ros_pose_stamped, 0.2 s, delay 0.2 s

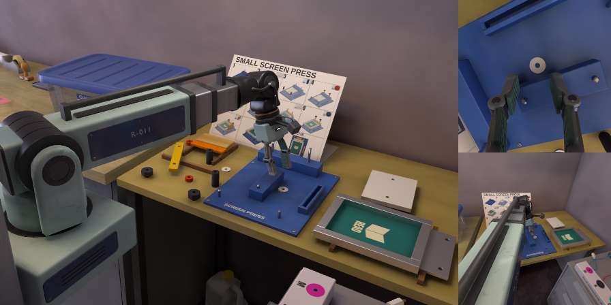R 583 -251 76, 2 -32 -95, -94 33 -13, 40. Base. Camera -402 -645 644, 78 44 -45, 51 -86 4
pose: {position: {x: 0.5829, y: -0.2508, z: 0.0760}, orientation: {x: 0.564, y: -0.809, z: 0.138, w: 0.086}}
gripper: {position: 0.0402}
base: {forward: 0.0000, left: 0.0000, turn_left: 0.000}

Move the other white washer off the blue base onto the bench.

pose: {position: {x: 0.5795, y: -0.2716, z: 0.0774}, orientation: {x: 0.695, y: -0.694, z: 0.133, w: 0.135}}
